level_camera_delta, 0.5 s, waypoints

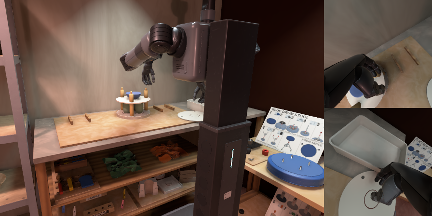R 269 312 1464, -38 92 -8, 86 38 34, 31, tips 17 23 124, 26 70 125, 6 70 125, -15 71 121. L -73 191 1484, 31 90 -32, 55 -44 -71, 34, tips 16 -21 123, 26 -71 124, 6 -72 124, -15 -72 121. Base. Camera 1240, 1 25 97, 100 -2 0

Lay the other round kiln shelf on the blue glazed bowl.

R552519439500559517500t500500501i500500500m500500500r500500500 L683515497499455495499t500500500i500500500m500500500r500500500 B500500500
